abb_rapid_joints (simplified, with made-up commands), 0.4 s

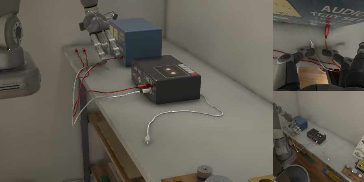R joints -59 27 -20 112 -11 42 119, 480 323 51, 19 -4 -98, 2 -100 5, 20, tips 0 -23 158, 30 125 157, 0 20 160, -30 124 157. Torso joints 715. Base. Camera -22 -1443 571, 32 88 -35, 94 -35 -1
MoveAbsJ [-59.3,26.6,-20.3,112.0,-11.1,42.1,119.2], v10, fine, tool0;
g_MoveTo 19.9;
Set_thumb [0.0,-23.0,157.7];
Set_index [30.3,124.7,156.8];
Set_middle [0.0,20.2,159.9];
Set_ring [-30.3,124.5,157.1];
Set_torso [715.1];
Set_base [0.0,0.0,0.0];

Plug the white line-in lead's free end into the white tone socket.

MoveAbsJ [-59.7,26.6,-20.3,111.9,-11.2,42.2,119.6], v10, fine, tool0;
Set_thumb [0.0,-23.0,157.5];
Set_index [30.3,124.4,157.2];
Set_middle [0.0,20.3,159.8];
Set_ring [-30.3,124.0,157.6];
